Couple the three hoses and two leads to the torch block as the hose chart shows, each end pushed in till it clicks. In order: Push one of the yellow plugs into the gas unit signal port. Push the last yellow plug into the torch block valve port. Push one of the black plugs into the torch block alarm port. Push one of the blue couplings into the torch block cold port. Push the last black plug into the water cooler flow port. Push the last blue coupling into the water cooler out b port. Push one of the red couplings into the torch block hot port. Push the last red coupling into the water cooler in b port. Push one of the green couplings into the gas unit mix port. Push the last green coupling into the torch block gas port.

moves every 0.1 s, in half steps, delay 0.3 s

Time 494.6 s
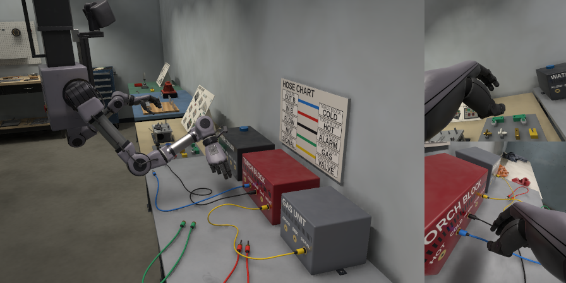C519 R510654589529595514518509402022t515528624i522566625m505565625r489540566l473537559e420640589 L415621752568573496434558453041t515481624i523425625m505426625r487425622l466425609e305650720

B496560500
B496565500
B496568500
R502498500500500498500 B495571500
B495571500
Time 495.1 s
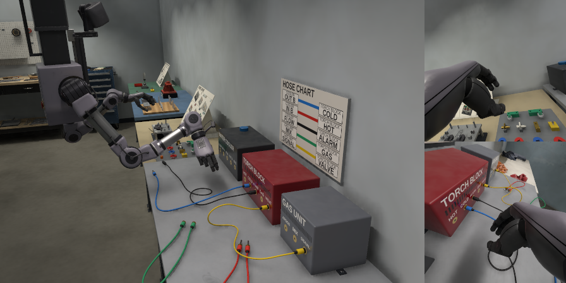C519 R496654612529595514518509402022t515528624i522566625m505565625r489540566l473537559e407640609 L401621775568573496434558453041t515481624i523425625m505426625r487425622l466425609e293650741

B495569500
B495564499
B496560499
B496554500
B497545500
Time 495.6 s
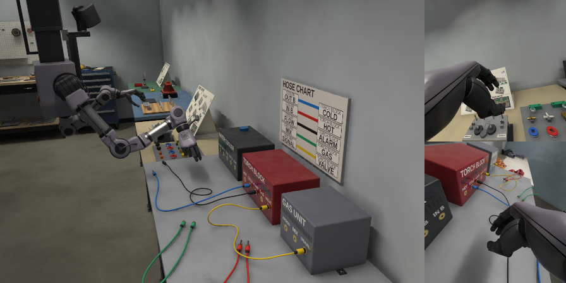C519 R477654644530594514518509402022t515528624i522566625m505565625r489540566l473537559e388640641 L382621807568573496434558453041t515481624i523425625m505426625r487425622l466425609e274650772

B498537500
B498528500
B499517500
hold
hold
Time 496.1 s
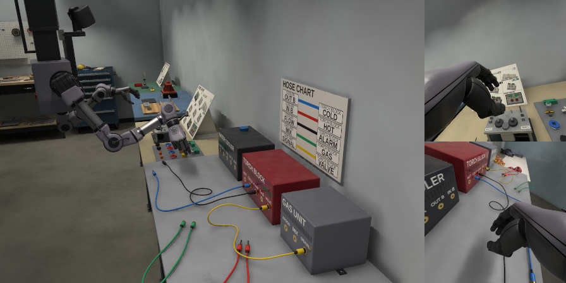C519 R464654665530594514517509402022t515528624i522566625m505565625r489540566l473537559e374640663 L370621828568573495434558453041t515481624i523425625m505426625r487425622l466425609e260649795

hold
hold
R498502502
hold
hold
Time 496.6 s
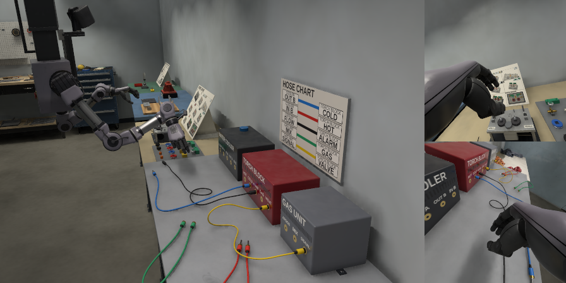C519 R463654666530594514517509402022t515528624i522566625m505565625r489540566l473537559e372640667 L369621830568573495434558453041t515481624i523425625m505426625r487425622l466425609e258650799

R498500502500494500500
R494500504498488500500
R490502505498478500500
R486502507496470498500
R484502507496466498500
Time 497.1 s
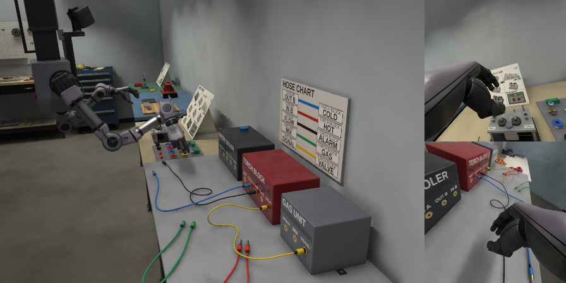C519 R463654667529594515520509402022t515528624i522566625m505565625r489540566l473537559e372641667 L369621830568573495434558453041t515481624i523425625m505426625r487425622l466425609e258650799

R485502509496464498500
R485502509496462498500
R484502507496462500500
R485502509498462500500
R485502509498462498500
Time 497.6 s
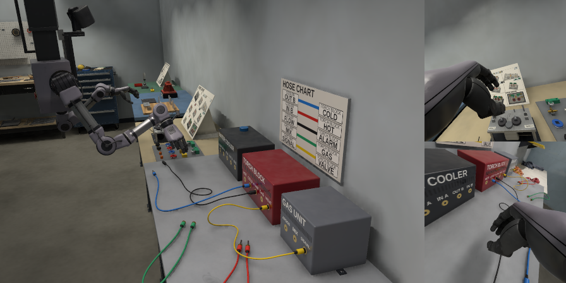C519 R459654669526595519547505412022t515528624i522566625m505565625r489540566l473537559e365644661 L368621830568573495434558453041t515481624i523425625m505426625r487425622l466425609e258649799

R485502509496462498500
R485502509496462500500
R485502509496462500500
R485502509496462498500
R485504509498462498500
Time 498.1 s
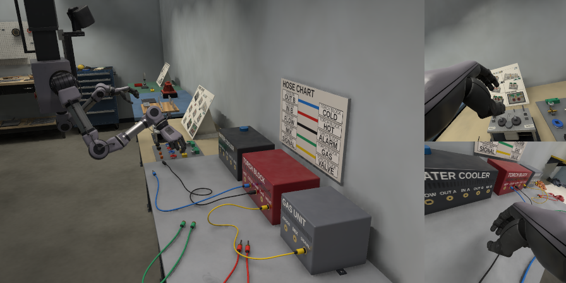C519 R455655672519596522574501433022t515528624i522566625m505565625r489540566l473537559e359645651 L368621830568573495434558453041t515481624i523425625m505426625r487425622l466425609e258649799

R485502509498462500500
R485502509496462500500
R485502511496462498500
R485502511498462498500
R485502509498462498500
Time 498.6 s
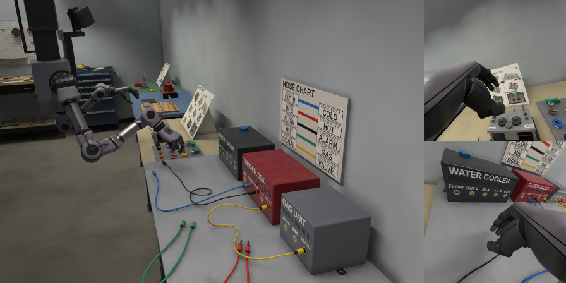C519 R451656674511596524592499462022t515528624i522566625m505565625r489540566l473537559e355643639 L368621830568573495434558453041t515481624i523425625m505426625r487425622l466425609e258649799

R485500509496462500500
R485502509496462500500
R487500511496462498500
R485502509498462498500
R485502511498460500500
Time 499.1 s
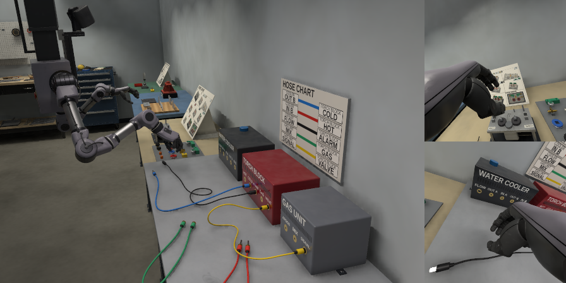C519 R446656677504597523600497495022t515528624i522566625m505565625r489540566l473537559e353638628 L368621830568573495434558453041t515481624i523425625m505426625r487425622l466425609e258649799

R485502511496462500500
R487502511496464500500
R485506511496464500500
R483512513498470498500
R481520517498478500500
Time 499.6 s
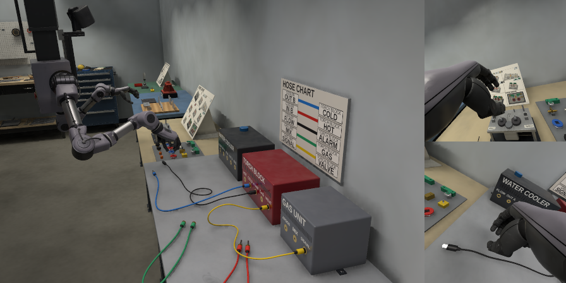C519 R442657680497598519595497530022t515528624i522566625m505565625r489540566l473537559e354630618 L369621830568573495434558453041t515481624i523425625m505426625r487425622l466425609e258649799

R481532521500488500500
R483538523
R485532519500498500500
R489522513
hold
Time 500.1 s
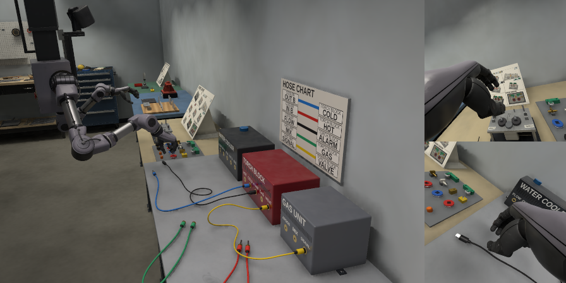C519 R438662684494598516587497548022t515528624i522566625m505565625r489540566l473537559e353631619 L369621830568573496434558453041t515481624i523425625m505426625r487425622l466425609e258650799

hold
hold
R500500500
R498502502t500501500i500498500m500499500
R492508507503502492500t500504500i500495500m500495500
R485516513509502481500i499495500
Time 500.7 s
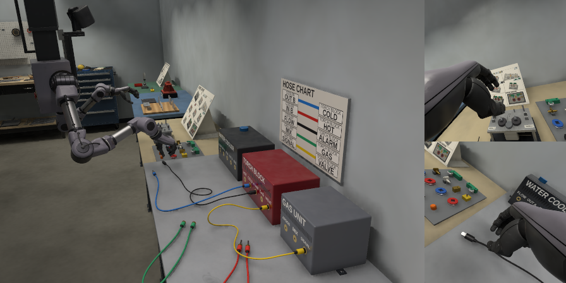C519 R436666686494598516587497549022t515528624i522566625m505565625r489540566l473537559e350637624 L368621830568573495434558453041t515481624i523425625m505426625r487425622l466425609e258650799

R475528518514502473500t500503500i500495500m500495500
R471532522516504467500t500503500
R470534526516504463500i500498499
R470534526516502465500t501509497i500494498m500495498r500500498l500501498
R477534520512502475500t500501500i500501500m500499500r500500501l500500501
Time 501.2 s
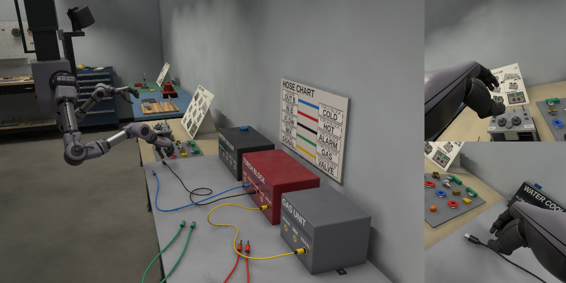C519 R433670689508597523586482547012t515532624i522560626m505560625r489540566l473537559e342639624 L368621830568573495434558453041t515481624i523425625m505426625r487425622l466425609e258649799

R487532511507502486500t500502500i500499500m500499500r500500501l500500501
R497528508504502494500t501506498i500497499m500497499r500500498l500500498
R501522508t500497501i500502501m500502501r500500501l500501500
R509516509500500502500t500496502i500503501m500503501r500500501l500500501
R515514509496500506500
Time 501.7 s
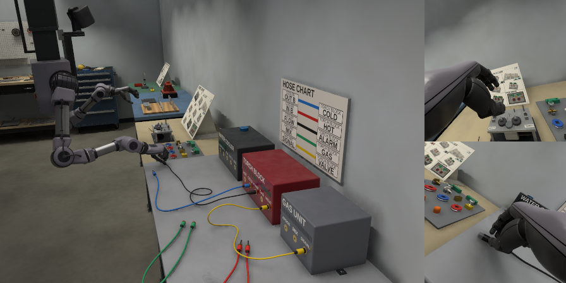C519 R428678695530590531581459542005t515537623i521557625m505557625r489540566l473538560e322647633 L368621830568573496434558453041t515481624i523425625m505426625r487425622l466425609e258650799

R519512511493500514500
R517508509487500523500
R514506507484500531500
R512506507480500535500
R515508509480500535500
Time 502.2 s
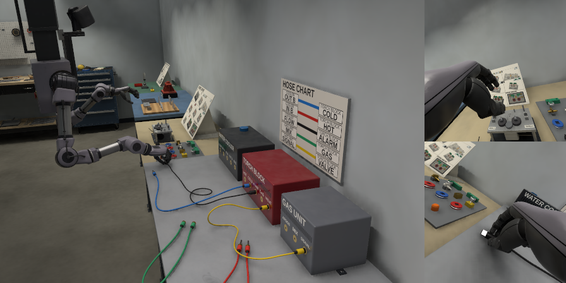C519 R431681697525592529583464543010t515535625i522560625m505560626r489540566l473538560e324649638 L369621830568573496434558453041t515481624i523425625m505426625r487425622l466425609e258650799

R515510509482500533500t499501499m500498499
R508514505488500525500
R504516504493498514500t499504499i500498500m500498500
Ri500499500m500498500
R496514498498500502500t500504499i500498500m500501501
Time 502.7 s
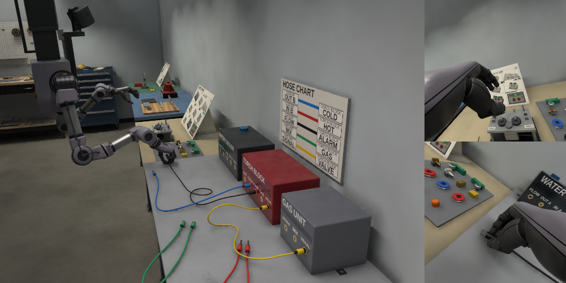C519 R434682698498599515589495546013t515531625i522560625m505560625r489540566l473538560e339651648 L369621830568573496434558453041t515481624i523425625m505426625r487425622l466425609e258650799

Rt500508498i500497499m500499500
Rt501516495i499493497m500495498r500500498l500500498
R496514498t502524492i499490496m500491496r500500497
Rt502526491i499489496m500490496r500500497l500500497
R496514500500500502500r500500497
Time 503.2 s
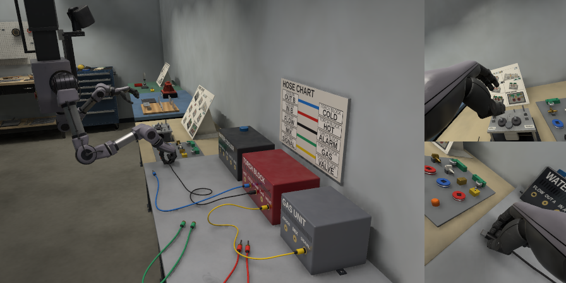C519 R435682699494599512588499547012t515531625i521558625m505558624r489540566l473538560e342651651 L369621830568573496434558453041t515481624i523425625m505426625r487425622l466425609e258650799

Rr500500497l500500498
Rr500500497l500500498
hold
R496512498m500491496r500501497l500500498
R496506498
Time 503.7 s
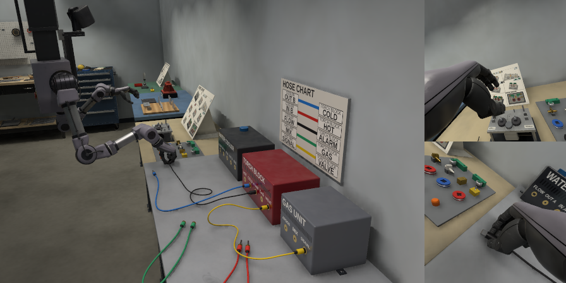C519 R435682699494599512588500547010t515532625i521557625m505557624r489540561l473538556e343651651 L369621830568573495434558453041t515481624i523425625m505426625r487425622l466425609e258650799

R496494498r500501497l500501498
R496474500
R500450500t502520493i499490496m500491496r500501499l500501498
R502430500t502517495i499492497m500493497r500501499
R502424498r500501499l500501499
R500430500l500501499
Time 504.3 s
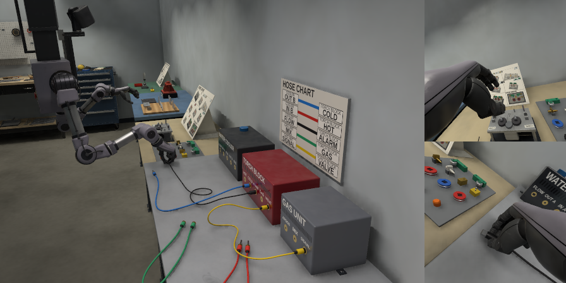C519 R434680699493599512588500547010t515533625i521558625m505558625r488541557l473539553e343651650 L368621830568573495434558453041t515481624i523425625m505426625r487425622l466425609e258650799

R500448500t502520493i499491497m500492496
R500470502t502518494i499492497m500493497
R500488500
Rt502517494
hold
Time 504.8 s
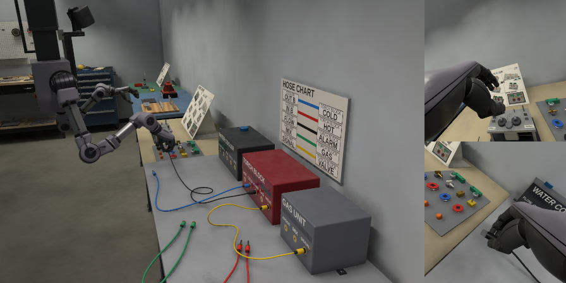C519 R434663699494599512589500547010t515532625i521558625m505558625r488543555l472540551e349648647 L368621830568573495434558453041t515481624i523425625m505426625r487425622l466425609e258650799

B501500500
B509500500
B524500500
B540501500
R510496505500500500500 B550502500
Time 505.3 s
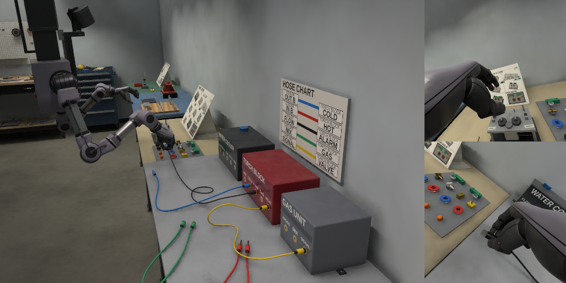C519 R434662699493599512588500547010t515533625i521558625m505558625r488543555l472540551e350648647 L368621830568573495434558453041t515481624i523425625m505426625r487425622l466425609e258650799

B552502500
B546502500
B533501500
B515500500
hold
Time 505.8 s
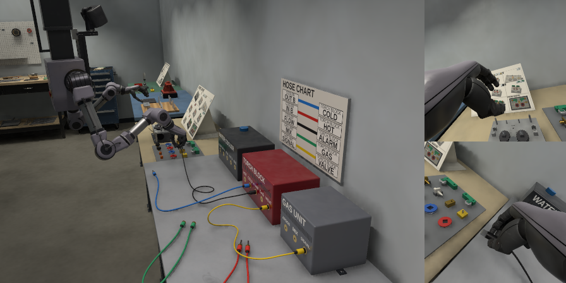C519 R452662708493599513588500547010t515533625i521558625m505558625r488543555l472540551e367648656 L386621840568573496434558453041t515481624i523425625m505426625r487425622l466425609e275650808

Rm500492496
hold
hold
hold
hold
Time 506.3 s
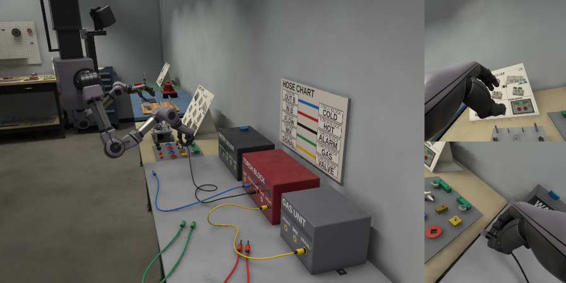C519 R458662712493599512588501547010t515533625i521558625m505558625r488543555l472540551e375648661 L393621843568574495434558453041t515481624i523425625m505426625r487425622l466425609e283649812

hold
hold
hold
R502500498500506500500
R506500498500512500500
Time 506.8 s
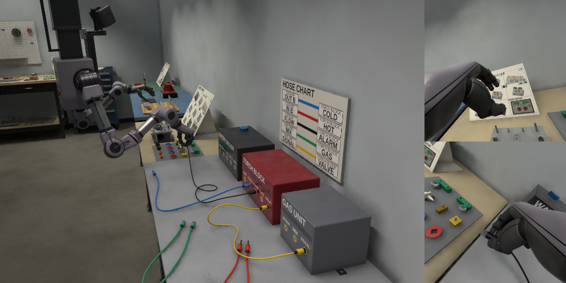C519 R459662712493599512588500547010t515532625i521558625m505558625r488543555l472540551e375648661 L393621843568573495434558453041t515481624i523425625m505426625r487425622l466425609e283650812

R510500495500522498500
R514500493500530498500
R516502493500534498500t502518494i499491497m500491496
R518502493500536498500t503520493i499490496m500490495
R518500493500538498500t503518494i499491497m500491496
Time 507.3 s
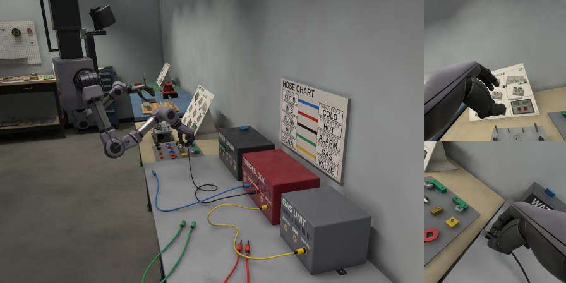C519 R460662711495599513593500536010t515532625i521558625m505558625r488543555l472540551e374649664 L393621843568573495434558453041t515481624i523425625m505426625r487425622l466425609e283650812

R518500493500538498500t502518494
R517502491498538498500t502520493m500491495
R517500491498538498500t502523492i499489496m500490495
R518500493500538498500i499488496m500489495
R518500493500536498500
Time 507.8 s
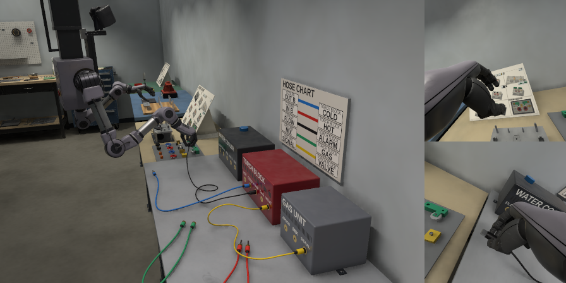C519 R465662709501599514600498504010t515532625i521558625m505558625r488543555l472540551e372651675 L393621844568573496434558453041t515481624i523425625m505426625r487425622l466425609e283650812

R518502493500538498500t502521492i499490496m500490495
R518502493498538498500t503524491i499489495m500489494
R518502493498538498500t502521493i499490496m500490495
R518500493500538498500t503523492i499489496m500489495
R518500493500538498500t502520493i499490497m500491495
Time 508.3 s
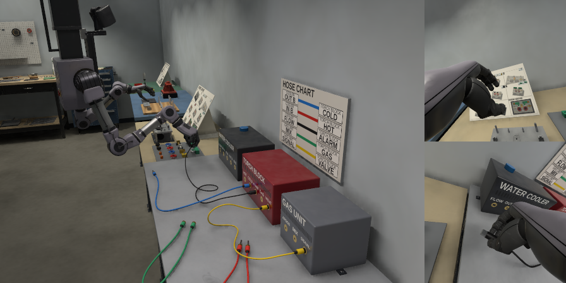C519 R469662707507599513596497474010t515532625i521558625m505557625r488543555l472540551e373652683 L393621843568573496434558453041t515481624i523425625m505426625r487425622l466425609e283650812

R518500493500538498500t502517494i499492497m500492496
R518500493500538498500t502517495
R518500493498536498500
R518500493498536498500
R518500493500538498500
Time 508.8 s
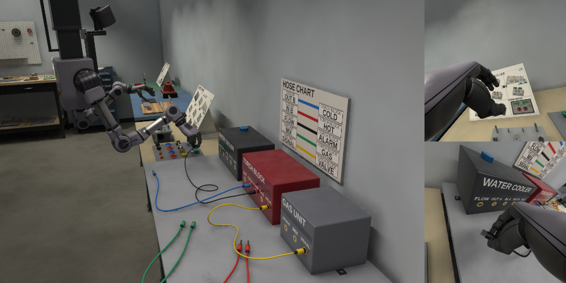C519 R474662705512599510581496442010t515532625i521558625m505558624r488543555l472540551e377650692 L393621843568573496434558453041t515481624i523425625m505426625r487425622l466425609e283650812

R518502493500538498500
R520500493500538498500
R520500493500538498500
R518500493500536500500
R520506495500532500500
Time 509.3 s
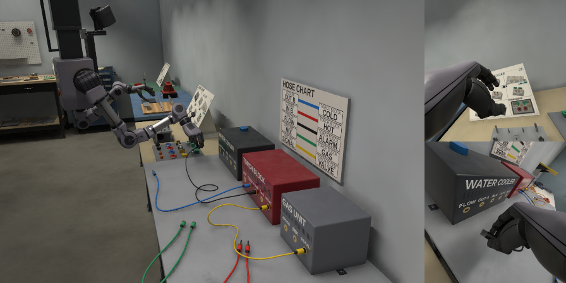C519 R479663703516599505557494418010t515532625i521558625m505557624r488543555l472540551e384646698 L393621843568573496434558453041t515481624i523425625m505426625r487425622l466425609e283650812

R522512497500526498500
R522520501500518498500
R522526503500510500500
R518524503
R512516503t502518494
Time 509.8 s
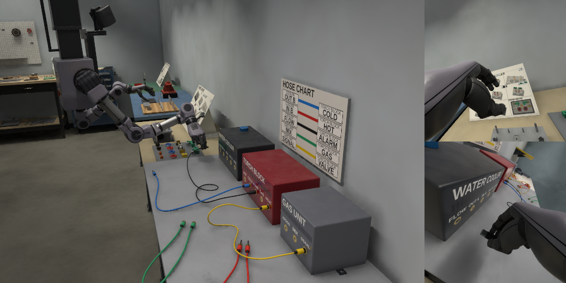C519 R484664701518598500530494405010t515532625i521558625m505557624r488543555l472540551e392641703 L393621844568573496434558453041t515481624i523425625m505426625r487425622l466425609e283650812

R506508502t502517494
hold
R500500500
hold
hold
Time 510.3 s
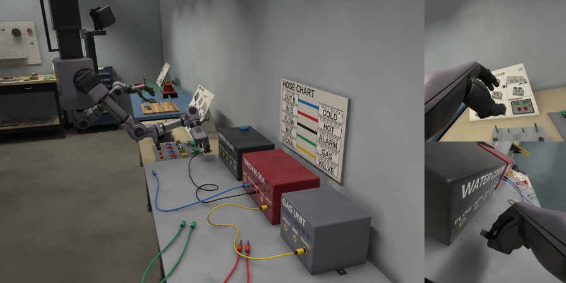C519 R488669702518598499526494404010t515532625i521558625m505558624r488543555l472540551e396638704 L393621843568573496434558453041t515481624i523425625m505426625r487425622l466425609e283650812

R510500503
R522500507502500502500
R533498508504500504500
R537498508506500506500
R537500510506500506500
R535498510504500504500t502518494
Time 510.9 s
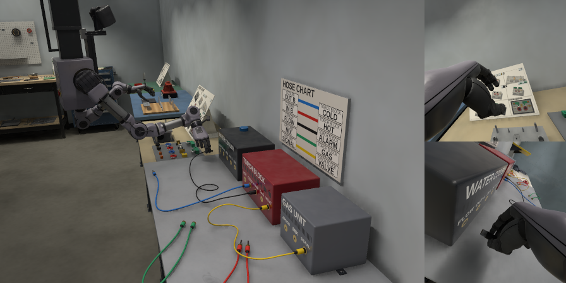C519 R490669702518598499526495404010t515532625i521558625m505558624r488543555l472540551e398637705 L393621844568573496434558453041t515481624i523425625m505426625r487425622l466425609e283650812

R526498506t502520493i499491497m500490495
R516500503t502523492i499490496m500489494
R512500503t501517495i499492498m500492496
R508500503
R506498502
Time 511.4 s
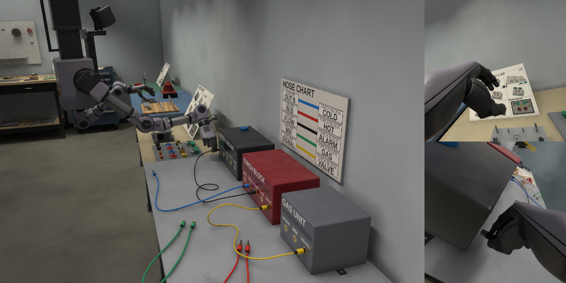C519 R499669704514599503526500403010t515532625i521558625m505557624r488543555l472540551e407628707 L393621844568573496434558453041t515481624i523425625m505426625r487425622l466425609e283650812

Rt502518494i499491496m500491495
Rt503520493i499490496m500490495
Rt503522492i499489496m500489495
Rt504528489i499487495m500486493
R506496506t506539481i498481491m500481489r500500501
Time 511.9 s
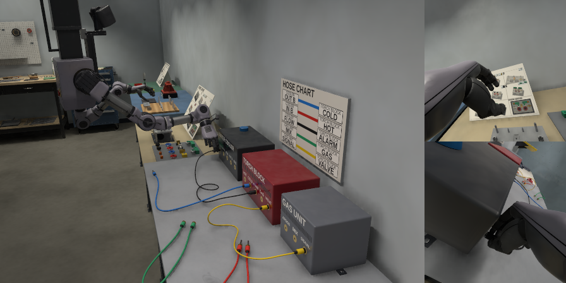C519 R501669705514599503526499403010t514532625i521558626m505558624r488543555l472540551e408627708 L393621843568573495434558453041t515481624i523425625m505426625r487425622l466425609e283650812

R513494509t506540480i498480491m500480489
R517492513502498498500t506540479i498479490m500480488
R519492515
R521492515
R523490515
R521490515
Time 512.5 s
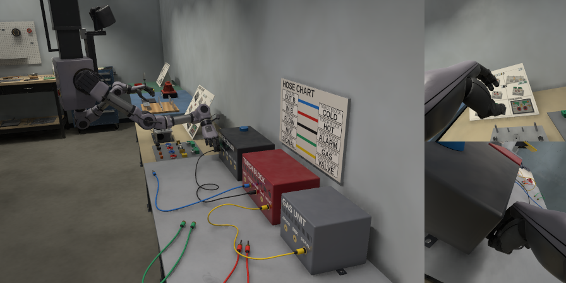C519 R502669705514599503526500403009t514534624i521558625m505558624r488543556l472540551e409625708 L393621843568573495434558453041t515481624i523425625m505426625r487425622l466425609e283650812

hold
hold
hold
R509494507
R502496504t508538480i498478490m500478488r500500499
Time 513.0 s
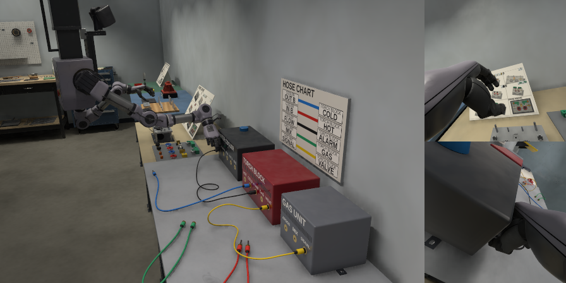C519 R503669706513599503526500403009t514534624i521558625m505558624r488543556l472540551e411622709 L392621843568574495434558453041t515481624i523425625m505426625r487425622l466425609e283650812

R498498500
R494500498
R496500498500500500500
hold
hold
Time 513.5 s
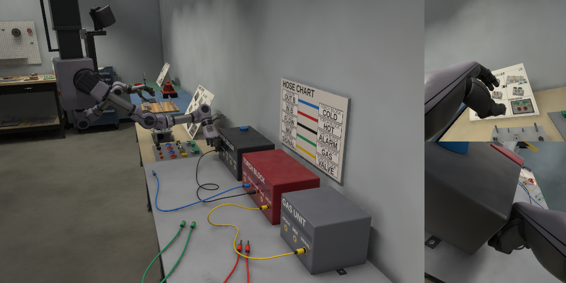C519 R503669706515599504527500404009t515534624i521558625m505558624r488543555l472540551e410624709 L393621843568573495434558453041t515481624i523425625m505426625r487425622l466425609e283650812

Rt504531487i499483493m500484492
R498500500t501511497i500494498m500494498
Rt500499500i500501500m500501500
hold
Ri500501500
Rt500500499i500501500m500500499
Rt500498500i500503500m500503500
Rt500494500i501506500m500507500r500499503l500499502
